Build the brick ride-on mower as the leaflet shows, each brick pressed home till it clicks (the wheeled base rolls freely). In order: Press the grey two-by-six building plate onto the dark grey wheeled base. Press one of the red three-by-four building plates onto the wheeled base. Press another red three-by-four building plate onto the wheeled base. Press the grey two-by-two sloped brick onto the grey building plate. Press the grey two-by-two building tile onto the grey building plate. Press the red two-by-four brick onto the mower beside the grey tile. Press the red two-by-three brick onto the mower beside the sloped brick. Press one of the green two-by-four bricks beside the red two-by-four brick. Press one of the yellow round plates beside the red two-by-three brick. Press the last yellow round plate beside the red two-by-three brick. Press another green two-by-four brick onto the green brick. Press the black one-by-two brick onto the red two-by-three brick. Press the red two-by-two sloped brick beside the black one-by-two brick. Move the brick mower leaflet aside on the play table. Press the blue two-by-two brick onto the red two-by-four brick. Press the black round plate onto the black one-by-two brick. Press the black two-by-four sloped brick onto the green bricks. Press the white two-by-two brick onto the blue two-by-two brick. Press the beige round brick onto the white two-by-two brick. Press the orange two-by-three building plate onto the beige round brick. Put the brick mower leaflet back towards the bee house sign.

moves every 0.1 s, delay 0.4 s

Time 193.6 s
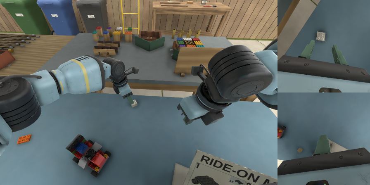C546 R544583300495599512595501532000e625533280 L491624360526596511541499409054e435554292 E493546

hold
hold
hold
L500509500500499500500
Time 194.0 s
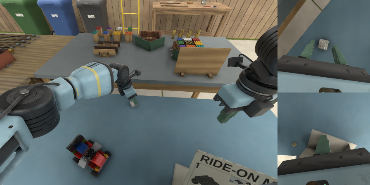C546 R562576297499600500598501521000e634533270 L492629362526596513543500410054e438557292 E493546

L500517499
L500520498
L500517500
L500511500
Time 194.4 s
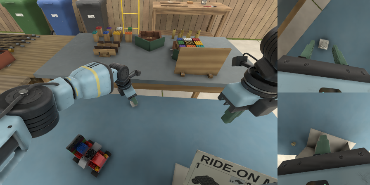C546 R562576297500600500598500521000e634533270 L492630362526596513544500410054e438558292 E493546

hold
hold
L500500500500500500460
L500500500500500500460
